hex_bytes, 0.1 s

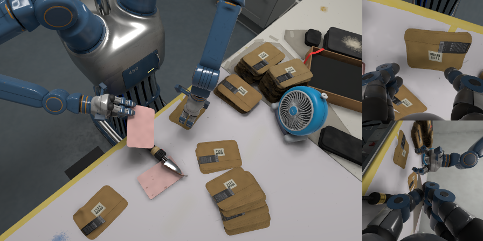R -136 713 376, 97 22 2, 22 -97 -4, 0, tips 0 -9 117, 15 8 120, -15 9 120. L 93 790 418, -7 100 -1, 46 4 89, 76, tips 0 50 116, 15 -49 117, -15 -49 118. Camera 1626, 6 90 43, 100 -6 0

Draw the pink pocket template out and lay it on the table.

70D8457CA839736840FFF80080080080080080080080080084A7DE7EE7DF7E886A57C800800800800800800800800800
